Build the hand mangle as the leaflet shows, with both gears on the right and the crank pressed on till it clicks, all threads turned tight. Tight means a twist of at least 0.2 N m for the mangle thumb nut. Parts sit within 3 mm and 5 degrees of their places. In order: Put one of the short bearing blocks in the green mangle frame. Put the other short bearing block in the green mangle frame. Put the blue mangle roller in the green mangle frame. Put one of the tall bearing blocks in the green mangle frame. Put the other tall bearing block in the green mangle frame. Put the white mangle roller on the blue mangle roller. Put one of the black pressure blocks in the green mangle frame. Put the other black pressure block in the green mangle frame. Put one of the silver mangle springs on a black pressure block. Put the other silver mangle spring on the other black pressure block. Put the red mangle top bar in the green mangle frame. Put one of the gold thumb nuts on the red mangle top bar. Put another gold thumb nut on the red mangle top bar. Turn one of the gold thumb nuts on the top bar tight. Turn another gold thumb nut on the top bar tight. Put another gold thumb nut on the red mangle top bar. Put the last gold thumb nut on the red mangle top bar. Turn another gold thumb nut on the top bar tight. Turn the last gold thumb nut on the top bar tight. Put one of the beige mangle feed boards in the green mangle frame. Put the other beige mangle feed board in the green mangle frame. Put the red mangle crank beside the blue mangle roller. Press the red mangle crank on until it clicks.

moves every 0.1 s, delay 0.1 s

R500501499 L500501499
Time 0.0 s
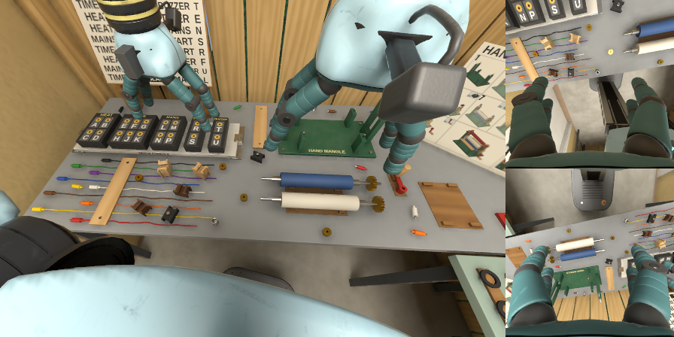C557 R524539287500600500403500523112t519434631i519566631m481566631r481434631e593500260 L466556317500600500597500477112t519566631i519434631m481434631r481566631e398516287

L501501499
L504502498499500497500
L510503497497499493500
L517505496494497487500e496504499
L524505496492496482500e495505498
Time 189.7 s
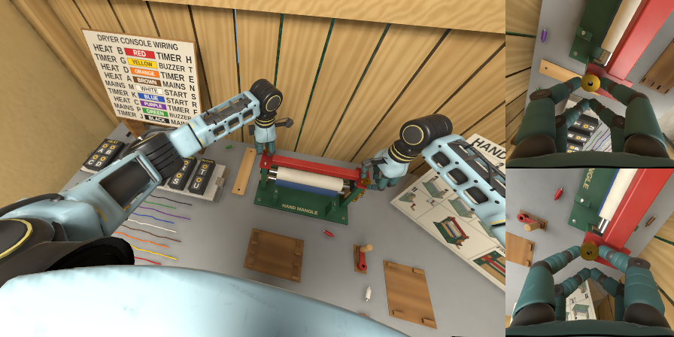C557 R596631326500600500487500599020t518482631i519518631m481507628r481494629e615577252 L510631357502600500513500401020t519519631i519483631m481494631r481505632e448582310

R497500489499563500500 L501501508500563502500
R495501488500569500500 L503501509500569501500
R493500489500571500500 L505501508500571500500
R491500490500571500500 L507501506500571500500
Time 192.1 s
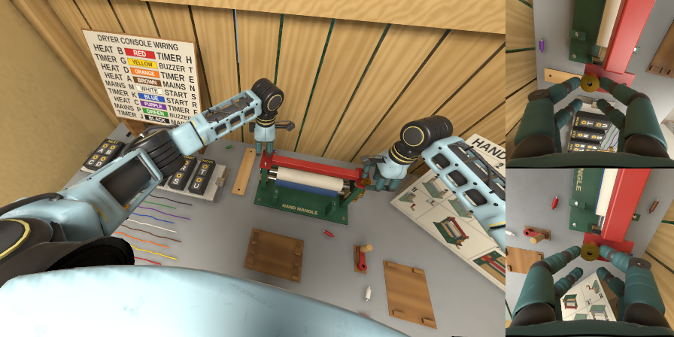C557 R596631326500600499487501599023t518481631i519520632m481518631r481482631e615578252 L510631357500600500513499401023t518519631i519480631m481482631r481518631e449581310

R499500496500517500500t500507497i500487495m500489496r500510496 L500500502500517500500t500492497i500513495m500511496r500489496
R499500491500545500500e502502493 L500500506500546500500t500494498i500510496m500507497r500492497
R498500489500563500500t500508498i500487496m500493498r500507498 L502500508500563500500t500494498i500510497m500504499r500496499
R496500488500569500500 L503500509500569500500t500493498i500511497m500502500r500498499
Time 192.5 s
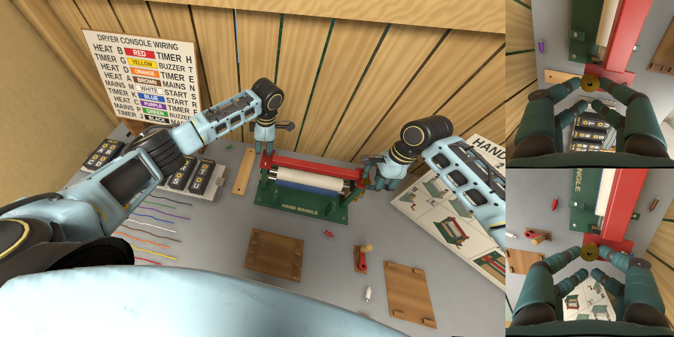C557 R596631324500600499524501597020t518482630i519518631m481508627r481491627e615578250 L510631358500600499476499403021t518518630i519481630m481490627r481509628e450579311

R493500489500570500500 L505500508500570499500t500492498i500513496m500503500r500497499
R492500490500570500500 L507500506500570499500i500514496m500503499
R490500493500570499500t500506498m500500499r500500501 L509500504501570499500
R489500494500570499500i500489496m500501500r500499500 L509500502501571499500t500493498i500513496m500500499r500499500
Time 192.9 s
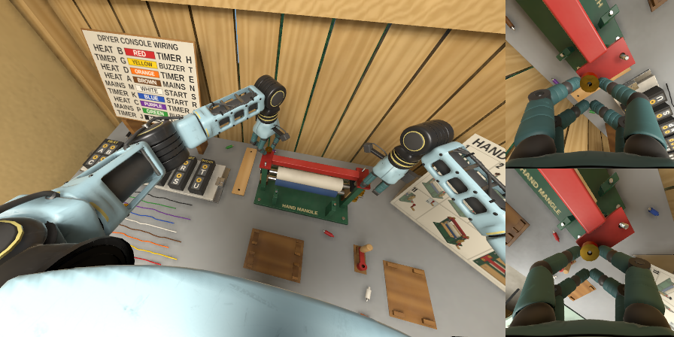C557 R594631321500600500588500547020t518482630i519518631m481507627r481492627e615582248 L512631361500600499412500452020t518518630i519481631m481492627r481507627e453575312

R488500497500571500500t500505499i500490497m500502501r500498501e493511501 L510500500501571500500t500495499i500511497m500498501r500502501
R488500498500567500500t500503499i500493498 L510500498500567500500t500497499i500508498
R491500499500548500500t500501499i500498499m500500501r500500501 L507500497500548500500t500499499i500503499m500500501r500501500
R495500499500523500500t500499500i500501500m500500499r500500499 L503500497500523500500t500501500i500499500m500500499e503495501
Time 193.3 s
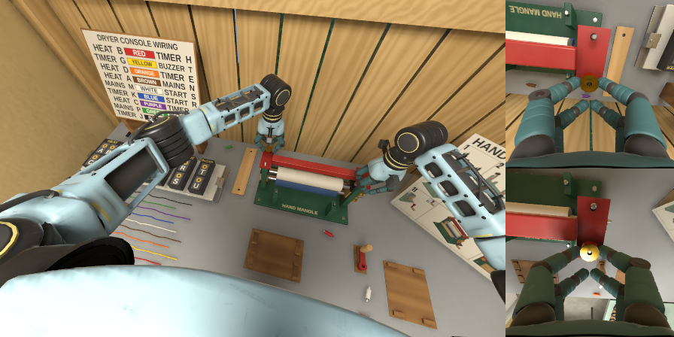C557 R590631321500600500596500472021t518481631i519519631m481508628r481491628e612586248 L515631362500600499404500528022t518519631i519481631m481491628r481509628e456573313

R501500498500486500500t500497500i500503500m500502499r500498500 L496501499500486500500t500503500i500496500m500498500r500502500
R507500498500456500500t500497500i500503500r500497500 L491501500500456500500i500496500m500497500r500503500
R510501499500436500500m500503500 L489501499500437500500m500497500
R511501501500430500500t501500500i500501500m500507502r500494501 L489501497500430500500i500499500m500495501r500505501
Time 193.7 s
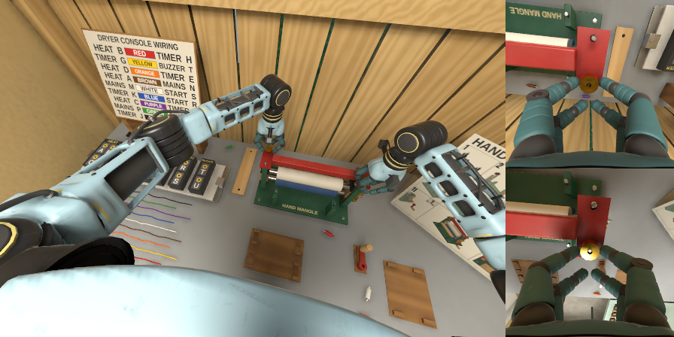C557 R592631321500600499600500507028t518478630i519522631m481510627r481489628e613584248 L514631362500600500400500493028t518521631i519477631m481489628r481511628e455573313

R510501503501429500500m500509503r500492502 L489500495500428500500m500492502r500508502e488508498
R509500505500429500500t500500501m500509503r500492502 L489500493500428500500i500501500m500492503r500509503
R508500507500428500500m500507502r500493502 L491500491500428500500t500501500m500493502
R506500509500428500500t500504501i500495500m500501502r500500502 L493501490500429500500t500496501i500505500m500499502r500501502
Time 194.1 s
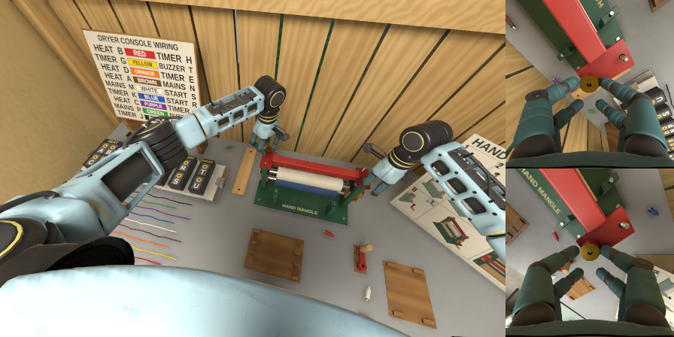C557 R595631322500600499561500580028t519478631i519522631m481519630r481481630e615580249 L510631360500600500440500420028t518522631i519477631m481481630r481519630e450577312

R503500510500428501500t500503499i500495499m500497500r500503500 L496501489500429500500t500497500i500505499m500503500r500497500
R501500510500433501500t500504500i500496500m500498501r500502501 L497501489499432500500t500494498i500510497m500510497r500491497
R500500506500453500500t500503499i500496499m500497499r500503499 L498501492499453500500t500493497i500513496m500513496r500487496
R500500502501481500500t500506498i500490497m500493497r500507497 L499500496500481500500
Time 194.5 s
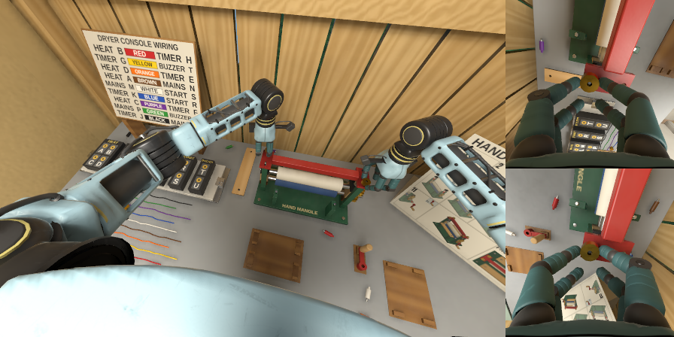C557 R596631326500600499487501599023t519481631i519520631m481517631r481483631e615578252 L509631356501600499514499401021t518519630i519481631m481488629r481512629e449582310

R499501496501517500500t500509497i500486495m500489496r500511496 L500500502500518500500t500492498i500512496m500507498r500492498e500493504
R499500492500546500500i500487495e503501494 L500500506500545500500i500512496m500504499
R497500489500563500500t500509497i500486495m500493498r500507498 L501500509500563500500m500502499r500498499
R496500489500569500500i500488496m500498500r500502500 L503500509500569500500t500494498i500510497m500501500r500499500
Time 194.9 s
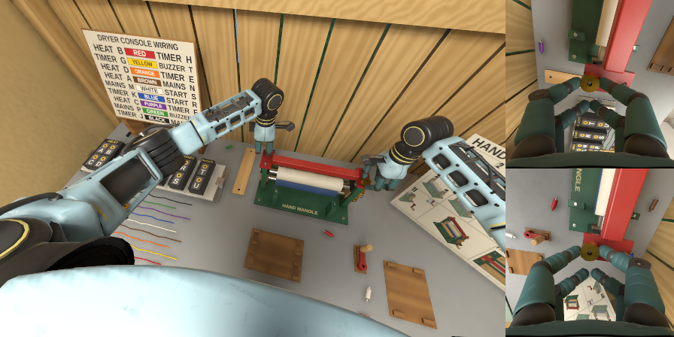C557 R596631324500600500524500597021t519482631i519519631m481508627r481492627e616578250 L510631358500600499476499403021t518518631i519481631m481493628r481507628e449579311

R493500489500570500500t500507498i500490497m500501501r500498501 L505500508501570500500t500495499i500508498m500498501r500502501
R492500491500570500500t500505499i500492498m500504502r500496502 L507500506500570499500t500496499i500506498m500496501r500504501
R490500493499570500500t500504499i500494498m500505501r500495501 L509500504500570499500t500497499i500506498m500496501r500505501
R489500495500570500500t500503500i500495499m500506502r500494502 L509501502500571500500t500498500i500505499m500495502r500505502
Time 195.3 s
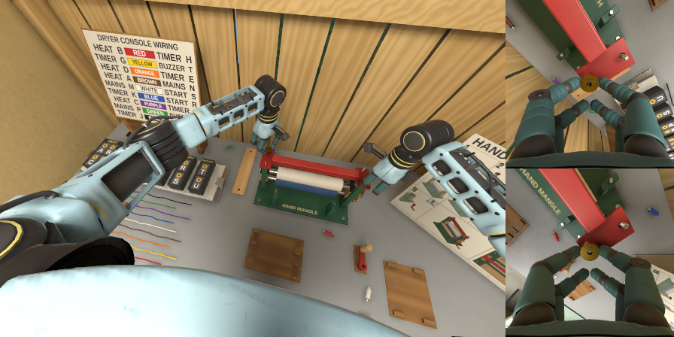C557 R594631321500600500588500547022t518481631i519519631m481510629r481490629e615581248 L512631361500600499412500453022t518518631i519480631m481490628r481510628e453575313

R488500497500571500500t500503499i500496499m500505501 L510500500501571500500
R489500499500567499500t500502499i500497499m500503501 L510500498501567500500m500500501r500500501
R491501499500548500500t500501500i500499500m500499500r500501500 L507500498500548500500t500499499i500502499m500501499r500499499
R495501499500523500500t500499500i500501500m500498499r500502499 L503501498500523500500t500501500i500499500m500501499r500499499
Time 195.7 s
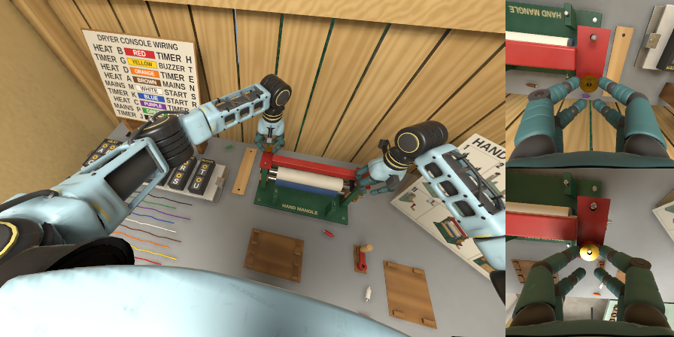C557 R590631321500600500596500472023t518481631i519520631m481514630r481486630e612586248 L515631362500600500404500528022t518519631i519480631m481488630r481512630e456572313

R502501498500486500500t500497500i500503500m500501499r500499499 L496501499500486500500t500503500i500497500m500498499r500502499e497498501
R507500498500456500500t500496500i500503500 L492501499500456500500t500503500i500497500m500497500r500503500
R510500499500437500500r500497500e511484500 L489501499500436500500
R510500501500430500500t500499500i500501500m500505501r500494501 L488501497500430500500i500499500m500495501r500505501
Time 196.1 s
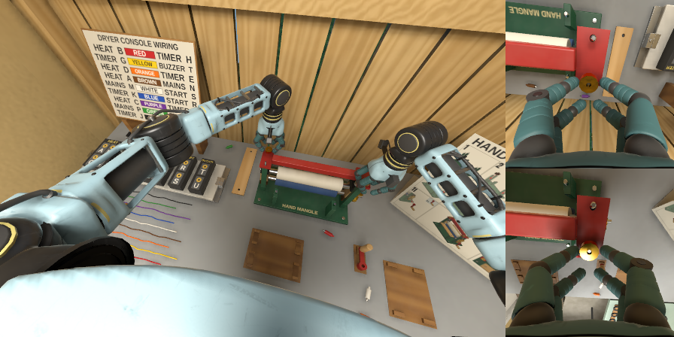C557 R592631321500600500600500506029t518477631i519523632m481515629r481485629e613584248 L514631362500600500400500493028t518522631i519477631m481486629r481514629e455573313

R510500503500429500500m500506502r500494502 L489500495500429500500i500501500m500494501r500506501
R510500505500428500500t500501500m500506502r500494502 L490500493500429500500m500493502r500506502
R507500507500428500500r500496501 L491501491500428500500r500505501
R506501509501428500500t500505500i500495500m500498501r500502501 L493501490500428500500t500496500i500505500m500501501r500499501e491511495
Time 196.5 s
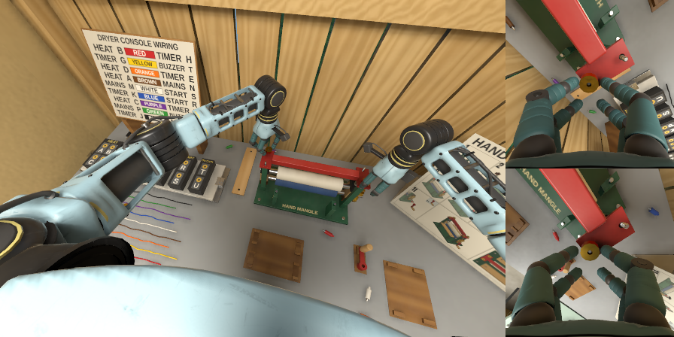C557 R596631323500600499560500580029t518477631i519523632m481520631r481479631e616580249 L510631360500600500440500420028t518522631i519478631m481480631r481520631e451577312

R503501510501428501500t500504499i500493498m500495499r500505499 L495500489500428500500t500497499i500506498m500504499r500496499e493511495
R502500510500432500500t500504500i500495500m500497500r500503500 L497500489500432500500t500494498i500510496m500510497r500490497e496511495
R500500507500452500500t500503499i500495499m500497499r500504499 L498501491500452500500t500493498i500513496m500512496r500488496
Rt500506498i500491497m500493498r500507498 L499501495500475500500
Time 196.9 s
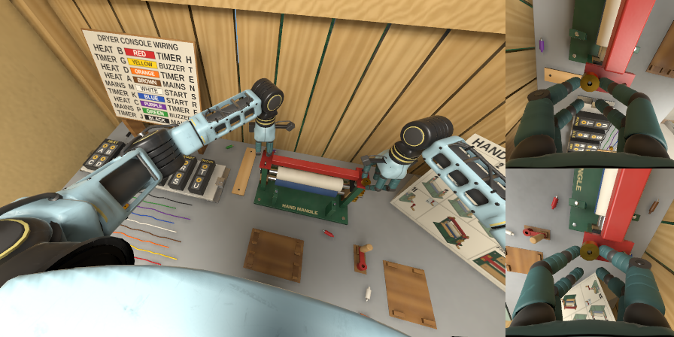C557 R597631326500600500486500599022t518481631i519519631m481517631r481483631e615577252 L509631356500600500514500401021t518519630i519481630m481488629r481512629e448581310

Rt500509497i500487495m500489496r500511496 Lt500492498i500512496m500507498r500493498
Rt500508497 Li500512496
Rt500509498i500488496m500494498
R499500499500500500500t500507498i500490497m500499500r500501500 Lr500499500
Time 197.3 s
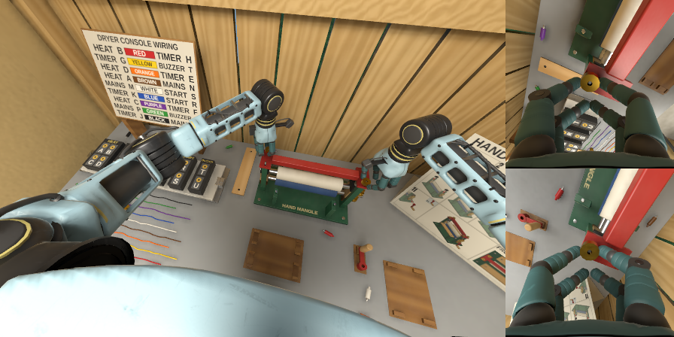C557 R597631326500600500480500598020t518482631i519518631m481507627r481492627e615577252 L509631356500600500521500402020t518518630i519482631m481493627r481507627e448581310

Rt500506498i500491497m500502501r500498501 Lt500494498i500511497m500501500
R499500497500512500500t500504499i500494498m500505502r500495502 L499500501500513500500i500510497m500499500r500501500
R499499493500535500500t500503499i500495499m500506502r500494502 L500500504500536500500i500509497
R498499489501556500500i500496499 L501500508500556500500t500495499m500498501r500502501
R496499488501567500500t500503499i500496499m500504501r500496501 L502500509500567500500
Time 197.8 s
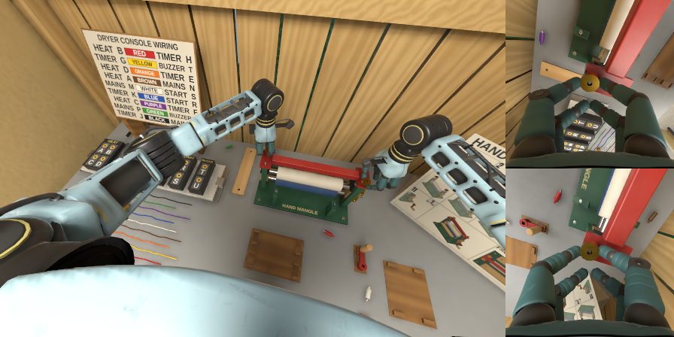C557 R597631325500600500503500600021t518481631i519519631m481512629r481488629e616578251 L510631357500600500497500400021t518518630i519481631m481492628r481508627e449580311

R494500489500570500500m500502501r500498501e500506492 L504500508500570500500t500494499i500511497m500501500r500499500
R493500490500571500500t500504499i500493498m500499500r500501500 L506500507500571500500t500494498
R491500491500571500500t500505499i500490497m500496499r500504499 L508500506500571499500t500495498i500509497m500500499r500500499
R490500493500571500500 L510500504500571499500t500497499i500508498m500497501r500503501
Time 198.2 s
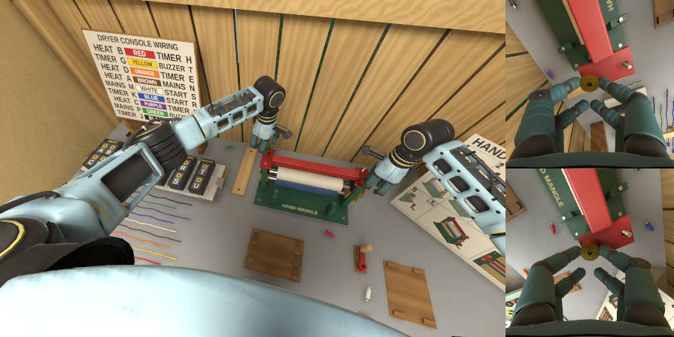C557 R595631322500600500576500565021t518482631i519519631m481513630r481486630e615581248 L511631361500600500424499435021t518518631i519481631m481492628r481508628e452575312

R488500495500571500500i500491497 L510500501500571499500t500498500i500506499m500495502r500505502
R488500498500571500500i500493498m500501500r500499500 L511500499501572500500t500497499i500507497m500497501r500503501e510489503
R490500499500559500500t500502499i500497499m500501500r500499500 L508500498501559500500t500498499i500504499m500500499r500499500
R493500500500537500500t500500499i500501500 L505500497501538500500t500499500i500500499m500503499r500497499
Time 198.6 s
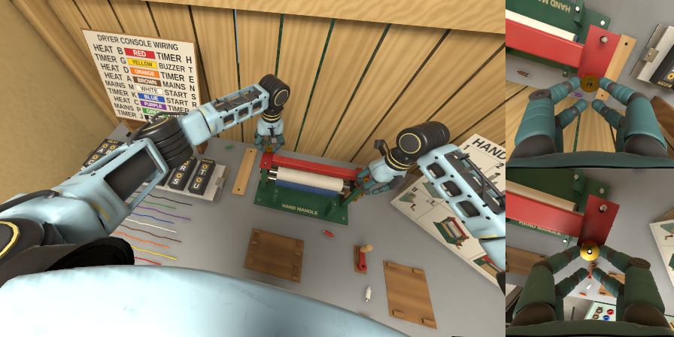C557 R591631321500600500599500487021t518482631i519519631m481511629r481489629e612585248 L515631362500600500401500514021t518518631i519481631m481489629r481511629e456572313

R499500499500504500500t500498500i500502500m500502500r500498500 L500500498500504500500t500502500i500498500m500500499r500500499
R504500498500470500500t500496500i500504500m500504500r500496500 L494501499500470500500t500503500i500496500m500498500r500502499
R509500498500445500500m500504500r500496500e510486498 L490501499500445500500i500497500
R510501499500433500500t500498500m500506501r500495501e511484499 L489501498500432500500i500499500m500496500r500504500
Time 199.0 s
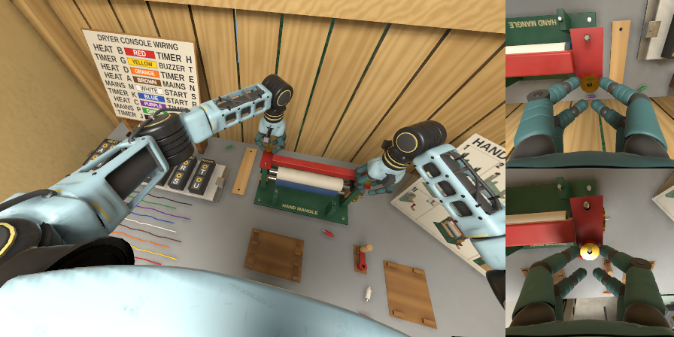C557 R591631321500600500599500487027t518478631i519522632m481514629r481486629e613584248 L515631362500600500401500514026t518521631i519478631m481489628r481511628e455573313

R511500502500429500500m500506501r500494501 L489501496500429500500m500493502r500507502
R509501504500428500500m500506502r500494502 L489501495500428500500m500492502r500508503
R508500507500428500500i500499499 L490500493500428500500m500493502r500507502
R506500508500428500500m500503501r500497501 L492500491500428500500m500495502r500505502e490510496
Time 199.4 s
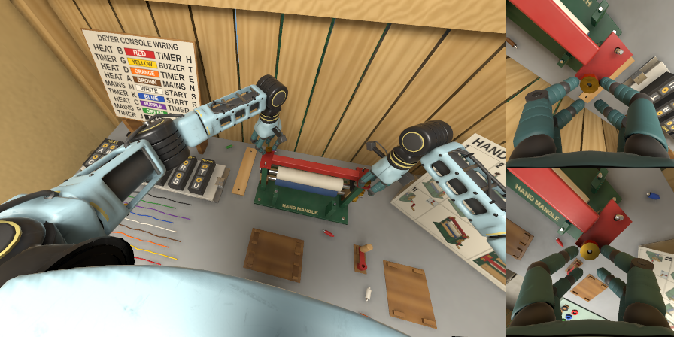C557 R595631322500600500576500565030t518477631i519523632m481520630r481480630e616580249 L511631361500600500424500435028t518522631i519478631m481482630r481518630e451576312

R505500509501429500500t501501500i500497499m500499500r500501500 L494501489500429500500i500502500m500499501r500500501e491510496
R502500510500429500500t501505499i500492498m500493498r500507498 L497501488500429500500t500496499i500507498m500506499r500494499
R501501508500442500500t500501500i500499500m500499500r500501500 L498501489500442500500t501500500i500501500m500501500r500499500
R500500505500465500500t500504499i500495499m500495499r500505499 Lt500497500i500506499m500505499r500496499
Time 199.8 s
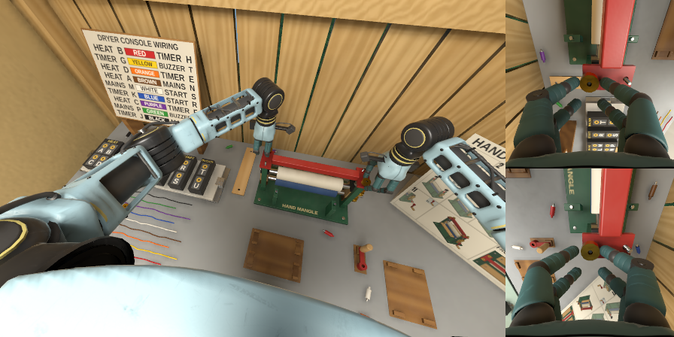C557 R597631325500600500501500600024t519480631i519520630m481518630r481482630e616577252 L510631357500600500499500400024t518520630i519480631m481482630r481517630e449580311

R499500499500499500500t500505498i500491497m500492497r500508497 L499500499500499500500t500495499i500510497m500508498r500493498
R499500493500533500500t500507497i500488496m500489496r500511496 L499500504500533500500t500493498i500512496m500510496r500490496
R498500489500556500500t500505498i500491497m500494498r500506498 L500500507500556500500m500508497r500492497
R496500488501567500500t500506499i500488497m500495499r500505499 L502500509500567500500t500492498i500513496m500507498r500493498
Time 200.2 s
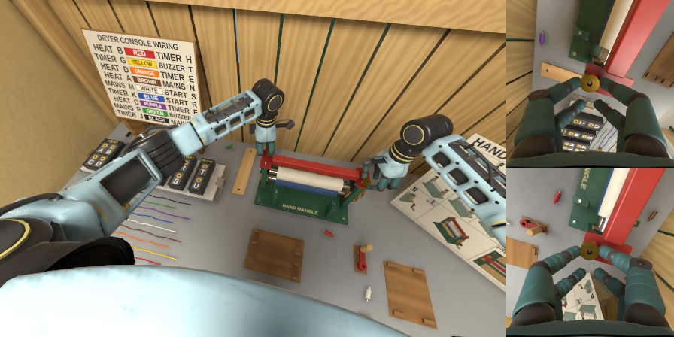C557 R597631325500600500504500600021t519481630i519519630m481510628r481490628e616578250 L510631357500600500496500400021t519519630i519481630m481490628r481511628e449579311

R494500488500570500500t500507498i500488496m500497499r500503499e500506492 L504500508500570500500m500504499
R492500489500570500500m500497499r500503499e499506494 L506500507500570499500
R490500492500570500500t500507498i500487496 L508500505500570499500
R489500494500570500500 L509500504500570499500t500494498i500512496m500500501r500500501
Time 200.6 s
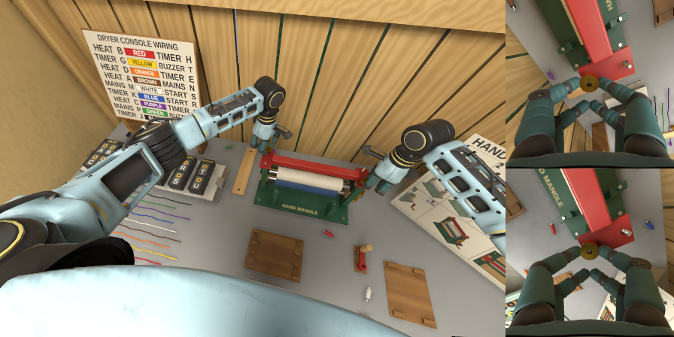C557 R595631322500600500576500564021t518482630i519519630m481507627r481493627e615581248 L511631361500600500423500436020t519518630i519481631m481493627r481507627e452575313

R488500496500570500500 L510500502500571500500t500495499i500510497m500499501r500502501
R488500498500570500500 L510500499501571500500t500496499i500509497m500498501r500503501
R490500500500558500500t500504499i500494498m500499500r500501500 L508500498501559500500t500498500i500505499m500499500r500501500
R493500500500537500500t500501500i500501500m500501500r500499500 L505500497500537500500t500499500i500501500m500501499r500499499
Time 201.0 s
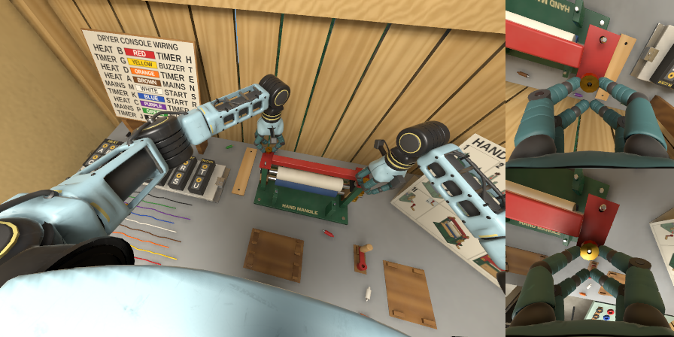C557 R591631321500600500599500487021t518481630i519518631m481507627r481493627e612585248 L515631362500600500401500514021t519518631i519481631m481492628r481509628e456573313

R498500499500505500500t500498500i500503500m500502500r500498500 L500500498500504500500t500502500i500498500m500499500r500500499e501497501
R504501498500470500500t500497500i500503500m500503500r500497500 L494500499500469500500t500503500i500496500m500497500r500503500e496500501
R509501498501445500500 L490500499500445500500e491504500
R511500499501432500500t500499500m500505501r500495501 L488501498500432500500i500498500m500494501r500506501e489507499
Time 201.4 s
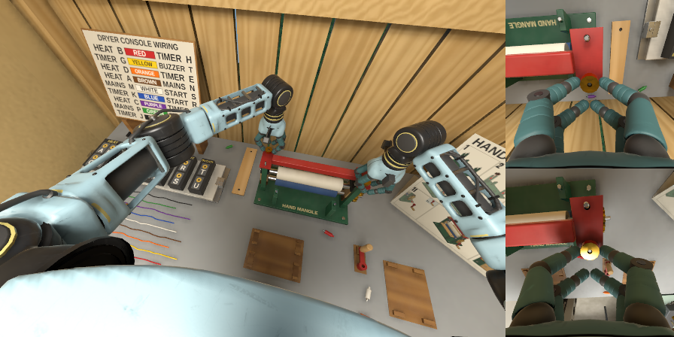C557 R591631321500600500599500486026t518479630i519521631m481509627r481491627e613584248 L515631362500600500401500514026t519521631i519478631m481490628r481510628e455572313

R511500502500429500500m500508502r500492502 L489501496500429500500i500501500m500492502r500508502
R510500504500428500500m500510503r500491503 L489501495500428500500i500501500m500491502r500509502
R508500507500428500500r500492503 L491500493500428500500m500492502r500508502
R506500508500428500500t500499500m500506502r500494502 L492501491500428500500t500501500
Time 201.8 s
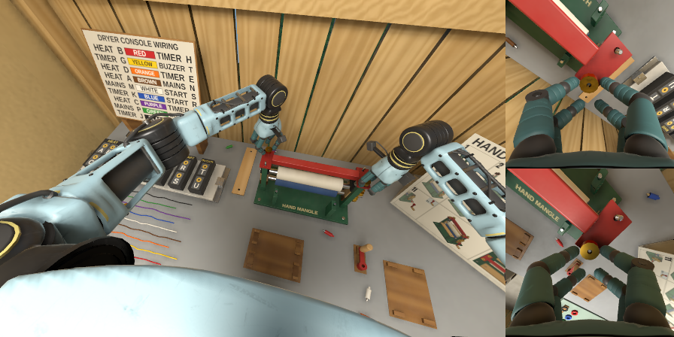C557 R595631322500600500576500565027t518478631i519522631m481517629r481483629e615580248 L511631360500600500424500435028t519522631i519478631m481482630r481518630e451576313

R504501509500429500500t500504500i500496500m500499501r500500501e502489509 L494501489500429500500t500499500i500503500m500500501r500500501
R502500510500429500500m500498501r500502501 L496501488500429500500t500495499i500508498m500507499r500493499
R501500508501442500500 L498501490500442500500t500499500i500502500m500501500r500499500
R500500505t501500500i500497499m500498499r500503499 Lt500497499i500506498m500504499r500496499
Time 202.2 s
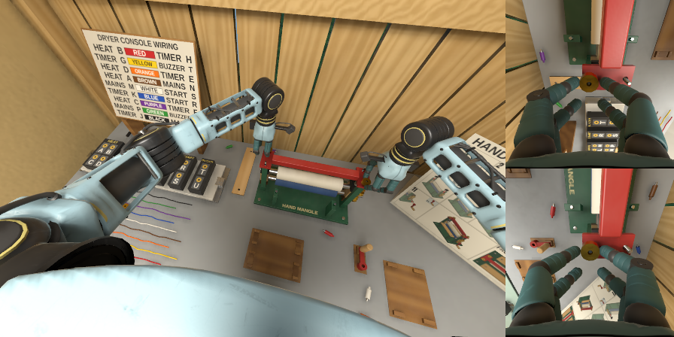C557 R597631325500600500501500600023t518481631i519520631m481518631r481481631e616577252 L510631357500600500499500400023t519520631i519480631m481483630r481518630e449581310

R499500499501499500500t500504498i500492497m500493497r500507497 L499500499500499500500t500494498i500511496m500507497r500493497e500497501
R499500493500533500500t500507498i500488496m500489496r500511496 L500500504500533500500t500492498i500512496m500510497r500491497e501490505
R498500490500555500500t500504498i500492497m500495498r500505498 L501500507500556500500m500507498e503486507
R496500488500567500500t500504498i500492497m500497499r500503499 L502500509500567500500t500494499i500509498m500502500r500498500e506486506
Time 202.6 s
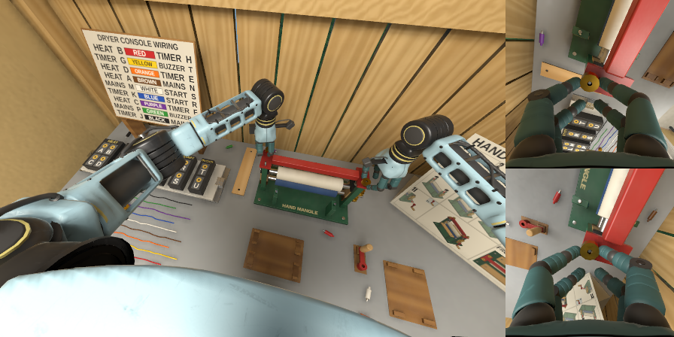C557 R597631325500600500504500600021t518481630i519519630m481511628r481489628e616578250 L510631357500600500495500400021t519518630i519481630m481489628r481511628e449579311

R495500489500570500500t500505499i500491497m500499500r500501500 L504500508500570500500t500494498i500511497m500501500r500499500e508486505
R493500490500570500500t500506498i500489496m500498499r500503499 L506500507500570500500t500493498i500513496m500502500r500498500
R491500491500570500500 L508500505500570499500m500503499r500497499
R490500493500570500500t500508498i500487496m500496499r500504499 L510500503500570499500t500494498m500502499r500498499
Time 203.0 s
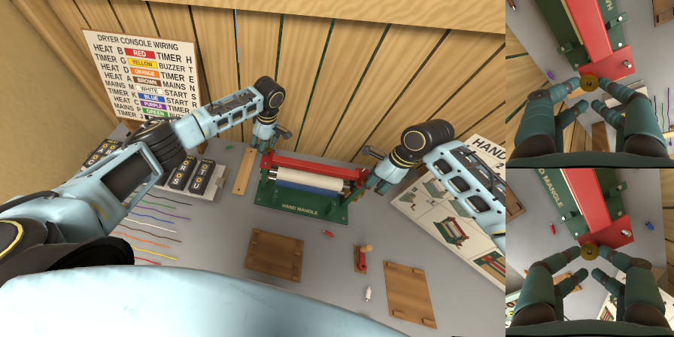C557 R595631322500600500576500565021t518482630i519519630m481509627r481491628e615581248 L511631361500600500423499436021t519518630i519481631m481492628r481509628e452575313

R489500495500571500500 L510500501500570499500t500495498i500512496m500499500r500501500
R488500498500571500500 L510500499501571500500i500511497
R490500499500559500500t500504499i500494498m500499500r500501500 L509500497501559500500t500498499i500505498
R493500499500537500500t500500499i500501500m500501500r500499500 L505500497500538500500t500500501i500501500m500501500r500499500
